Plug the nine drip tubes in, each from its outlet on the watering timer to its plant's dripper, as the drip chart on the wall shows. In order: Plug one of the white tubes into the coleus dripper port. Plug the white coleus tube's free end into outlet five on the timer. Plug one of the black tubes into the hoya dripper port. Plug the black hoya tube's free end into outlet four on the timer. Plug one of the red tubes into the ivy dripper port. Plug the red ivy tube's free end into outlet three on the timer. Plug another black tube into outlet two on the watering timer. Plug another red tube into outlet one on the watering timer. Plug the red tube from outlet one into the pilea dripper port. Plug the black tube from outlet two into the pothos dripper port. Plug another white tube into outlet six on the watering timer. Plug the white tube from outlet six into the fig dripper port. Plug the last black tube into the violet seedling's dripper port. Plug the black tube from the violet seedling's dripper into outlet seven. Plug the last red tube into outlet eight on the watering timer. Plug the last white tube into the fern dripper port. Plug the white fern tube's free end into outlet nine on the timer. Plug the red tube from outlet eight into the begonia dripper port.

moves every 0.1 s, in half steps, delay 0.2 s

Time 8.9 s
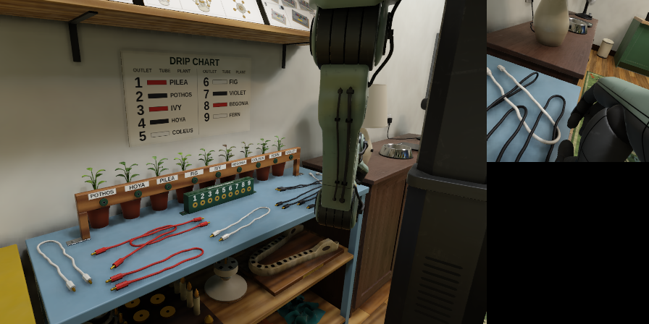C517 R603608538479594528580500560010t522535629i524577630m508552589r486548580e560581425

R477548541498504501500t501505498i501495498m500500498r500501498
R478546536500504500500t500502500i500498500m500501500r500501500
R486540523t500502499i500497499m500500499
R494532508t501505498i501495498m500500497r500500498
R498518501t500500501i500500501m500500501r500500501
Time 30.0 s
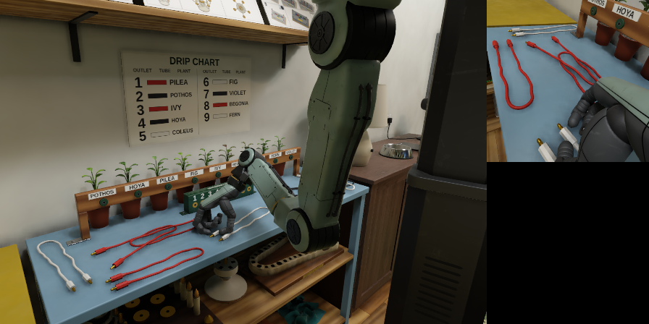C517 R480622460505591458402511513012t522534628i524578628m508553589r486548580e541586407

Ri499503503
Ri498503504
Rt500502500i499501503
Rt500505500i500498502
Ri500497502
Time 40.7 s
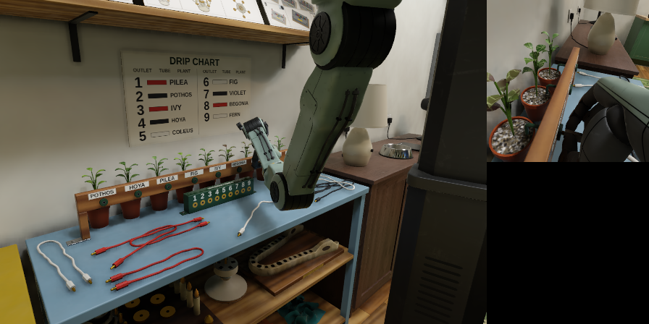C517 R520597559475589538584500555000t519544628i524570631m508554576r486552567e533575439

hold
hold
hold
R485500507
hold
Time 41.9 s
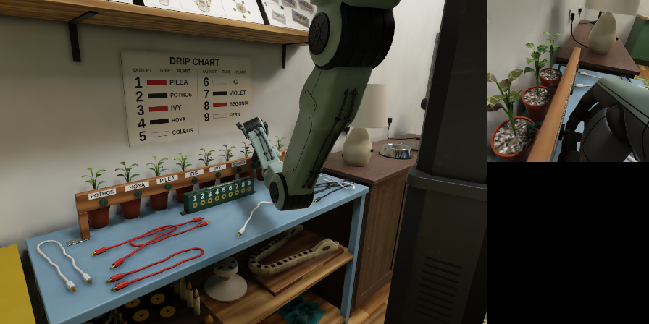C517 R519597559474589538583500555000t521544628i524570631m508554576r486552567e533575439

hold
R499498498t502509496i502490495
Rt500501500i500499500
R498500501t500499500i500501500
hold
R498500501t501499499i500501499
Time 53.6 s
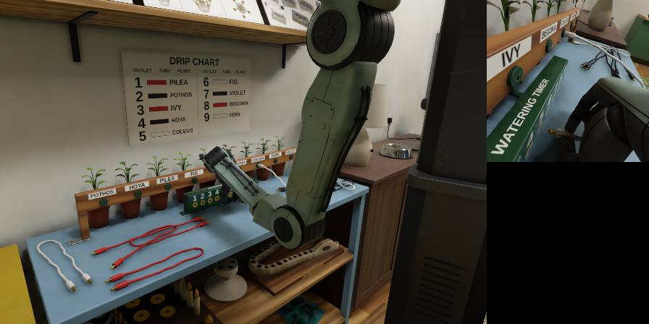C517 R492617514479593529581500558001t521541629i525567631m508554574r486553567e533584410

hold
hold
hold
hold
hold
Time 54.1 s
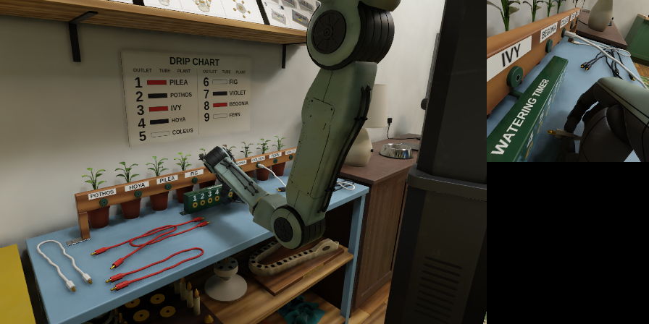C517 R492617514479593529581500558001t522541629i526567631m508554576r486552567e533584410

hold
hold
hold
hold
hold
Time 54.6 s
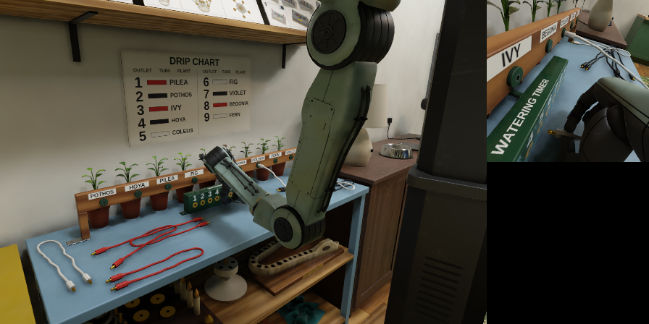C517 R492617514479593529581500558001t522541629i526567631m508554576r486552567e533584410

hold
hold
R496498501499508498500
R491496505497516499500
R489496506497518499500t502512495i501490495r500500501
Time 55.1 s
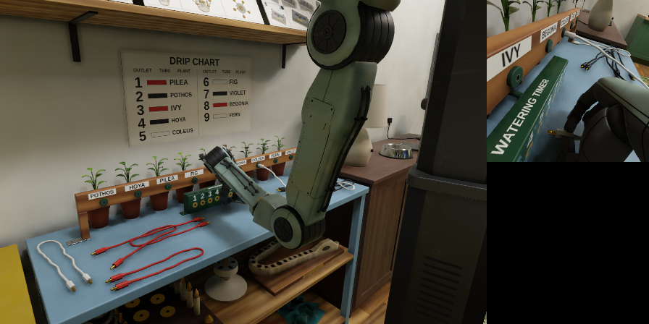C517 R491617514480593529583500556001t522541629i526567631m508554576r486552567e532584411

R490496503497516499500t502511495
hold
hold
R502500499
hold
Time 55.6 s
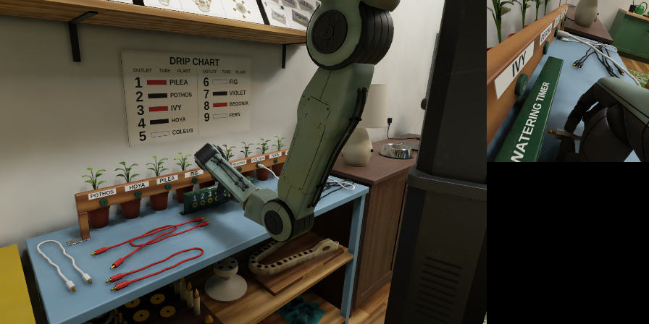C517 R490616515484594530588500547001t521541629i525567631m508554576r486552567e528583415

hold
R497502503505502503500
R494504506510502505500
R494504506513500506500
R494502506510500505500
R495500504508500504500
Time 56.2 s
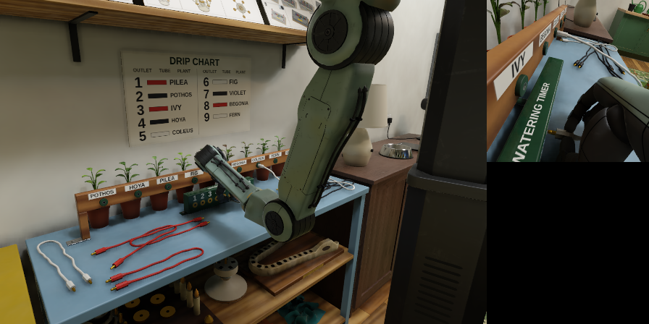C517 R489617516482592534588500547001t521541629i525567631m508554576r486552567e529583414

R497500503
Rt503513493i502488493
Rt503515492i502486492
Rt503517491i502484491
Rt504519490i502483490
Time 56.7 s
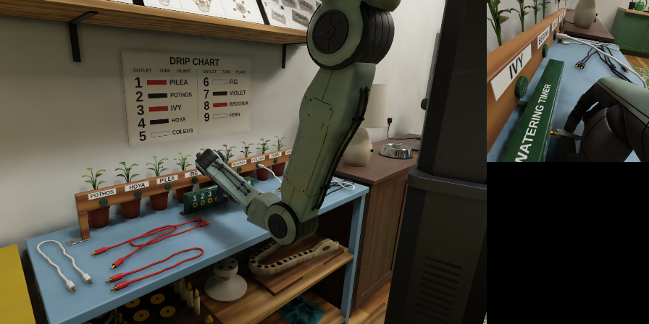C517 R488617517480590538588500547000t521541629i526567631m508554576r486552568e530583413

Rt504521489i502482489
hold
Ri504481488
R496496501
R492494502
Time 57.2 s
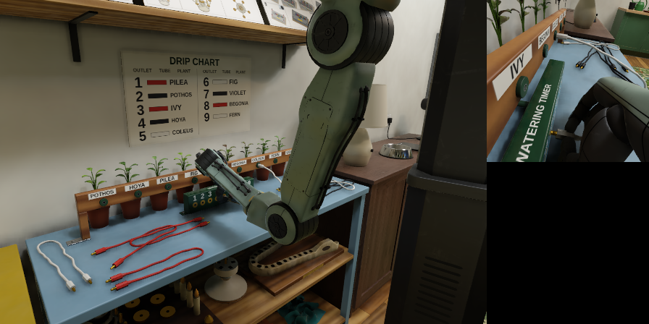C517 R488617517480590539588500547000t520541629i525567631m508554576r486552568e530583413

R490494503
R487496506
R488496508
R486494509
R482496510
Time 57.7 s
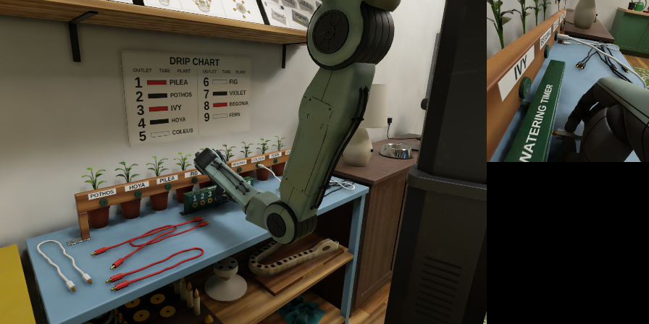C517 R487617517480590538589500546000t520542629i525567631m508554576r486552568e529583414

R482496510
hold
R484496509
hold
hold
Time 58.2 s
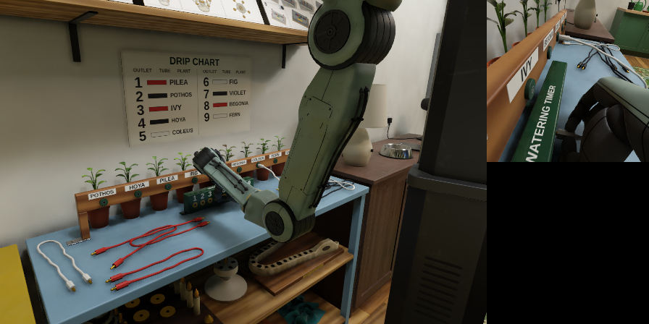C517 R486616518480590538589500546000t520543629i525568631m508554576r486552568e528583415

R492498502
R497498499
R501500497
R503500495
hold
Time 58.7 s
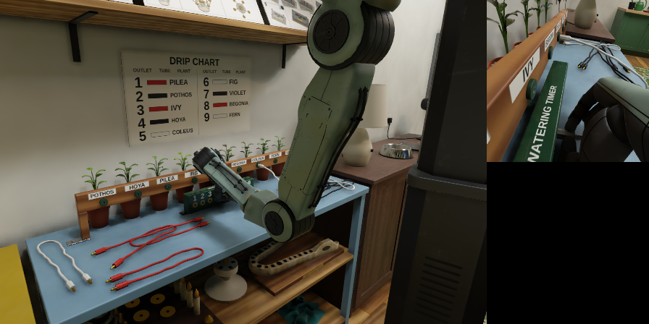C517 R486616518480590538589500546000t520543629i525567631m508554576r486552567e528583414

hold
hold
R499498498
R498498501t503514492i502487492m500499503r500499502
Rt502502497i500500497m500498509r500499506
R498500501t501494499i499509499m500499508r500497511
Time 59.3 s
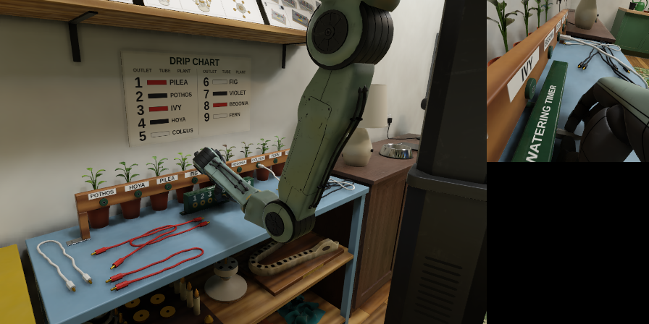C517 R486616518480590538588500547000t521542630i524567631m508554576r486551568e528583414

Rt502493500i499510499m500499506r500498510
R498498501t501492500i499509500m500500503r500499508
R500496500t500497500i499504500m500500506r500500506
R501490497i500500501
R503476497i500499500
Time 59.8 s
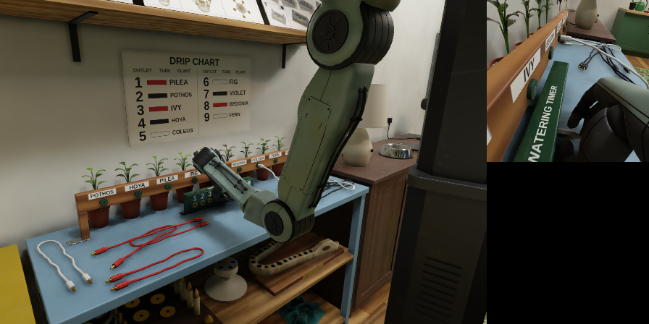C517 R486616518480590538588500547012t522535628i523579630m508552586r486549581e528583414

R503458495r500500498
R501436489r500500497
R496420487499498498500
R491412484497496499500
R485412480497494499500
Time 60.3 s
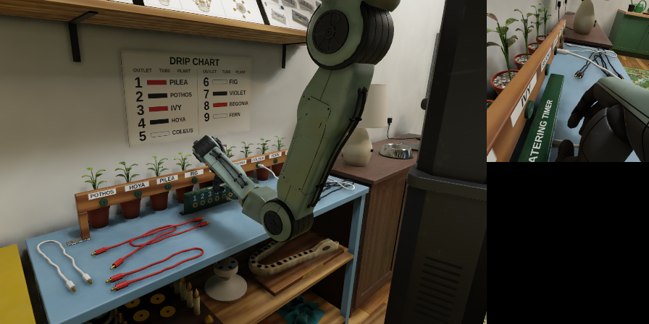C517 R486604516480590538588500547011t522535628i523578630m508553590r486549581e527583415

R472422465497490499500
R460438448497486499500
R452464436497484497500
R448488429495482497500
R455500439495482497500
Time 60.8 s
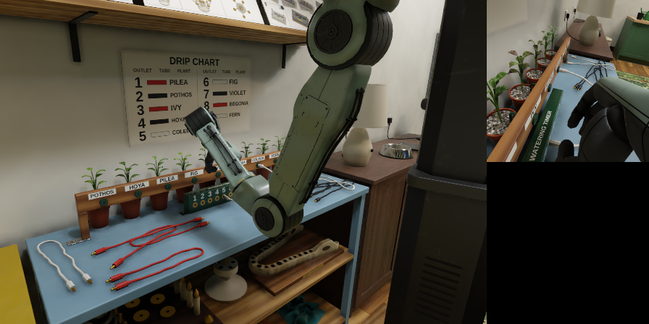C517 R479584506477591535584500555010t522535628i523578630m508553590r486549580e522581417

R466502454497486499500
R481502475
hold
hold
hold
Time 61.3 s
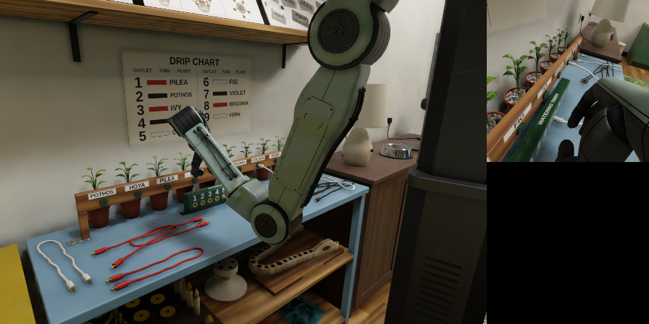C517 R470583493475592531577500564010t522535628i523578630m508553590r486549580e521582412

R500496500
R500486500e498486501
R500474500e500470500
R500462500e498460501
R500452500e495458504
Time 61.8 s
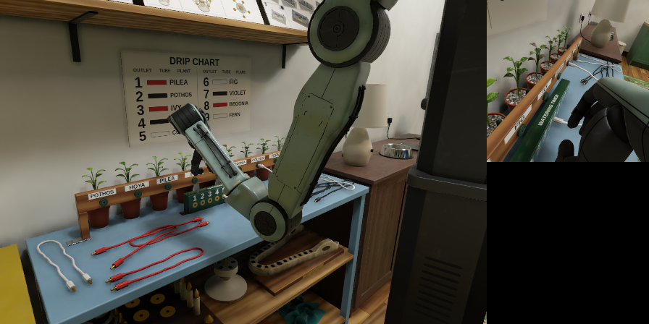C517 R470580493475592530577500564010t522535628i523578630m508553590r486549580e520578412

R500452500e495458504
R500458500e499460503
R500462500e498460501
R500462500e500460500
R500458500e498458501
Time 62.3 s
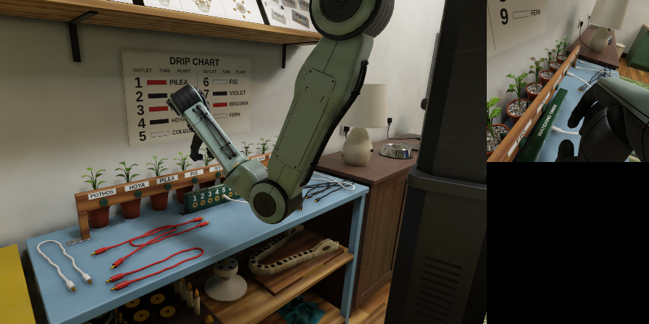C517 R470568493475592530577500564010t522535628i523578630m508553590r486549580e520567412

R500460500e500460500
R500460500e500460500
R500460500e500460500
R500460500e500460500
R500464500e502460499
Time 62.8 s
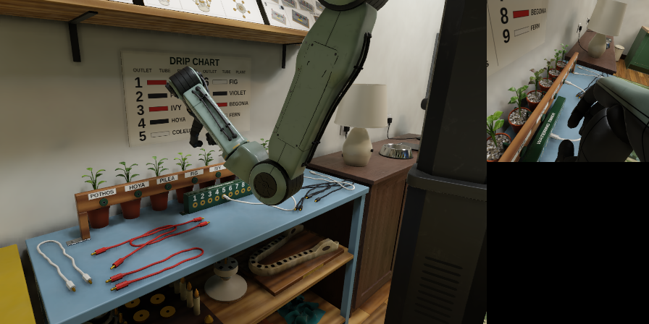C517 R470556493475592530577500564010t522535628i523578630m508553590r486549580e520556413

R500474500e507462496
hold
hold
R500500500
hold
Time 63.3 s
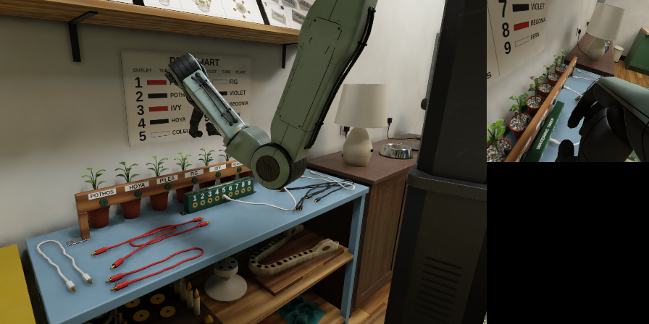C517 R470551493475592530577500564010t522535628i523578630m508553590r486549580e521549412

hold
R484520478499498498500
R468544453497494499500
R456556436497492499500
R450556430499492498500
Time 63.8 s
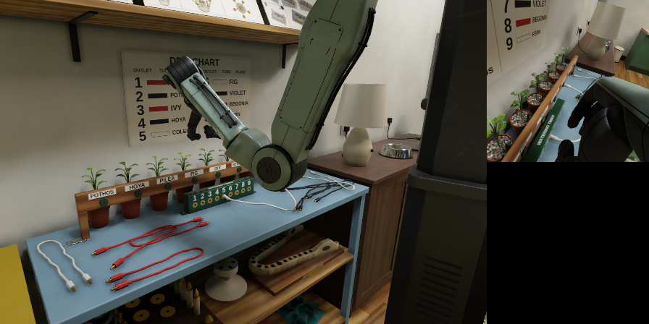C517 R466556488475592529576500565010t522535628i523578630m508553590r486549580e522550409

R447554427497492499500
R446552425498492501500
R446550425498490501500
R446548425496490499500
R449550426496492499500
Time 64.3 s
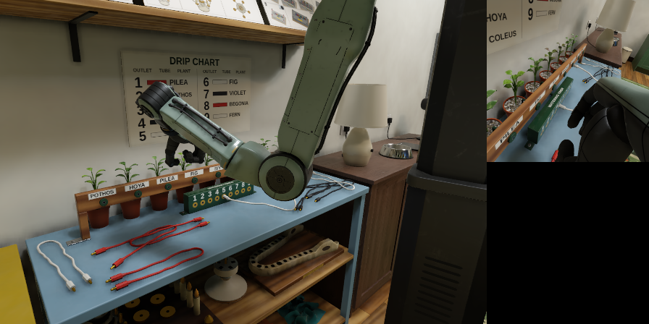C517 R452571468474593527570499571010t522535628i523578630m508553590r486549580e523551401

R451554432497492499500
R455558439497492499500
R459562444496492501500
R465566450496494501500
R469568455498494501500
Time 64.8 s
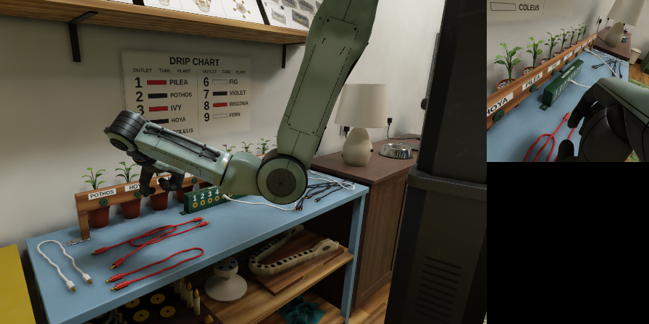C517 R439587449474594523565499576010t522535628i523578630m508553590r486549580e521551397

R473570461498494501500
R477568468
R481560475497496499500
R485550480
R493528490498498501500
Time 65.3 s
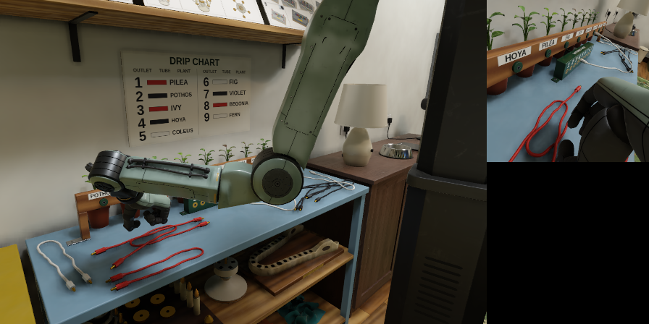C517 R432606439474594522562499578010t522535628i523578630m508553590r486549580e517550395

R499508496
R502500499
hold
R497502503t500501500i500499500
R484516516500498500500t501500500
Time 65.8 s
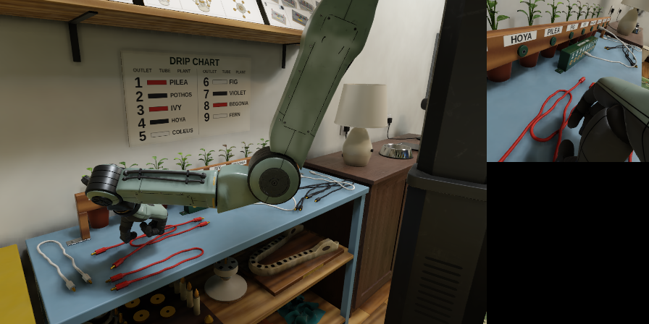C517 R431609437473594521561500579010t522535628i523578630m508553590r486549580e516549395

R471532528501496502500t501504499i501496499m500500498r500500498
R466542532501496502500t500501500i500499500m499500500r500500499
R467544529500496500500
R479538519t500504499i501496499m500500499r500500499
R492530509t500499501i500499501m500500501r500500501
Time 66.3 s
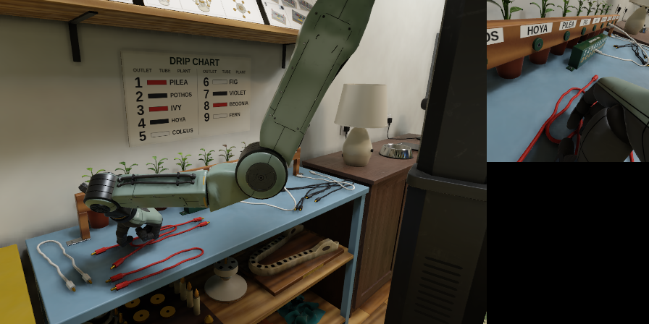C517 R423618444473594520559500581008t522537628i524576630m508553589r486549579e508546397

R498516501t500499500i500499500m501500500
Rt500503499i500496499m500500498r500500499
R500502500t500505499i501495498m500500496r500500496
Rt500502499i500498499
Rt500499501i500501501m500500503r500500502
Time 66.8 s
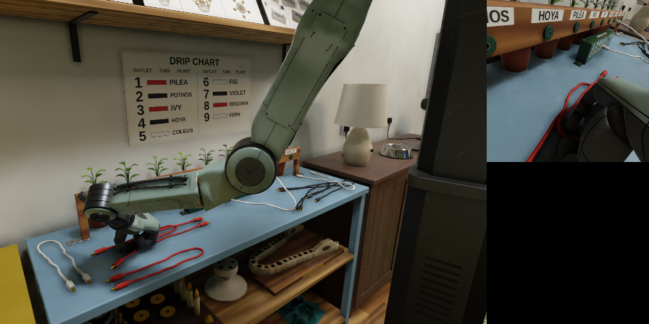C517 R422623445472594520559500581002t523541627i524571629m508553587r486549578e505545398

Rt500501502i500498502
Rm500500503
Rt499504501i500496501
Rt499504500i500495500
Rt499504500i500495500
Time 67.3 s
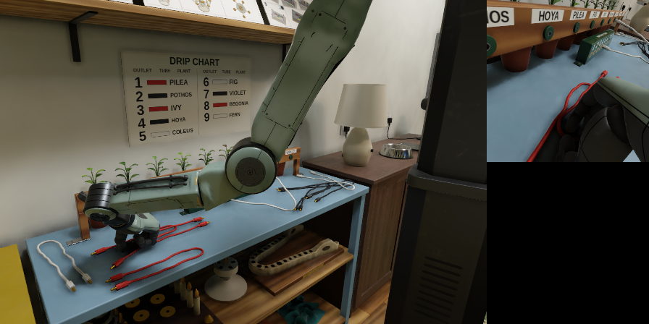C517 R422622445472594520559500581000t523543628i525569631m508552590r486549580e505545398

Ri501495500
Rt500503500i501495499
Rt500504500i501494498
Rt500503498i501495497
Rt501511494i502489493m500500497r500500497
Rt502517490i504483488m500500496r500500496
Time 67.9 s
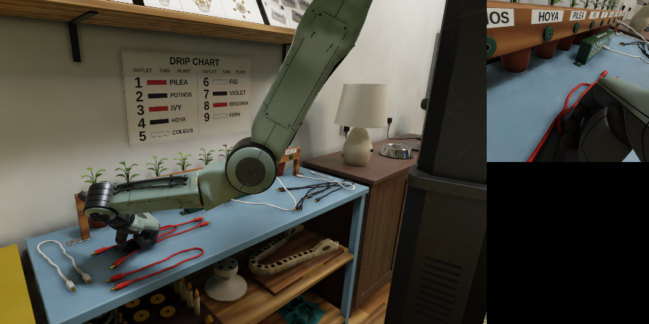C517 R422622445472594520559500581000t523545629i525564632m508552589r486549580e505545398

Rt502519489i504481487
Rm500500496r500500497
Rm500500496r500500497
Rm500500496r500500497
Rm500500496r500501497
R502500499m500500496r500501497
